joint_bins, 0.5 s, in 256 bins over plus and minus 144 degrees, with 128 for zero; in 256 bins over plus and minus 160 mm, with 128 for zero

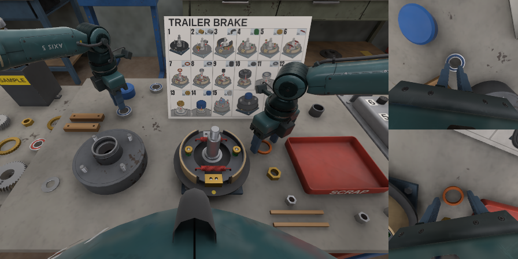R joints 101 44 -118 107 92 -69 30, 438 -201 20, 0 -1 -100, 50 -87 1, 65. L joints 96 32 -112 65 -76 76 -15, 583 247 45, -1 -1 -100, -71 -71 1, 18. Torso joints 366. Base. Camera 108 0 452, 66 0 -75, 0 -100 0

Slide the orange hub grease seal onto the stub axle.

127 128 128 128 128 128 128 108 128 128 128 128 128 128 128 43 128 128 128 128
